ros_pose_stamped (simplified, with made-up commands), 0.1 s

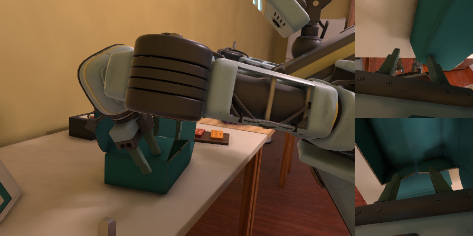R 515 -93 866, 1 0 -100, 100 1 1, 61. L 463 170 878, -35 -36 -87, 4 -93 37, 59. Base. Camera 198 850 1135, 28 -94 -21, -95 -30 6
right_pose: {position: {x: 0.5155, y: -0.0933, z: 0.8658}, orientation: {x: 0.704, y: 0.711, z: 0.001, w: 0.004}}
right_gripper: {position: 0.0611}
left_pose: {position: {x: 0.4632, y: 0.1702, z: 0.8775}, orientation: {x: 0.966, y: -0.013, z: -0.178, w: 0.188}}
left_gripper: {position: 0.0589}
base: {forward: 0.0000, left: 0.0000, turn_left: 0.000}

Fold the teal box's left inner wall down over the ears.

right_pose: {position: {x: 0.5137, y: -0.0937, z: 0.8593}, orientation: {x: 0.704, y: 0.710, z: 0.000, w: 0.003}}
right_gripper: {position: 0.0613}
left_pose: {position: {x: 0.4642, y: 0.1422, z: 0.8675}, orientation: {x: 0.966, y: -0.013, z: -0.178, w: 0.188}}
left_gripper: {position: 0.0559}
base: {forward: 0.0000, left: -0.0001, turn_left: 0.000}
